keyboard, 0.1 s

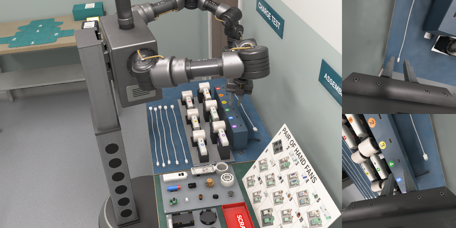R 216 945 1377, -15 98 13, 99 16 -7, 26. L 265 969 1746, 3 100 0, -99 3 -16, 25. Base. Camera 1105, -4 58 81, 100 8 0

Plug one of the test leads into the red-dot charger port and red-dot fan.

R> d18 f12 w9 k4 q2 L> a1 f12 w8 i4 x3
